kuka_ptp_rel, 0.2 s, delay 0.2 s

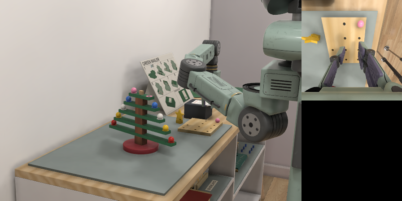R joints 27 104 89 61 78 98 1, 555 -545 125, -1 1 -100, -100 2 1, 33. Torso joints 608. Base. Camera 26 1264 585, 40 -89 -24, -91 -41 2

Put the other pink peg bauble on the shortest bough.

PTP_REL {A1 3.24, A2 -1.57, A3 0.79, A4 -3.39, A5 1.15, A6 -1.05, A7 7.33}
